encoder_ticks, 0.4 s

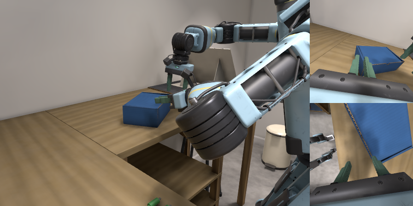R joints 102 17 -96 91 83 -83 -12, 482 -36 117, 12 -1 -99, 99 -5 12, 62. L joints 59 51 -84 133 -26 -74 88, 460 162 127, 96 -13 -23, -14 -99 -1, 14. Torso joints 498. Base. Camera 102 865 359, 45 -84 -30, -88 -48 0
3208,2239,955,3089,2992,1108,1913,62,2716,2624,1093,3565,1756,1206,3045,14,498,0,0,2048

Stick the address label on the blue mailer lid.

3208,2239,955,3085,2993,1108,1910,62,2717,2623,1093,3562,1758,1207,3044,14,498,-28,56,1914
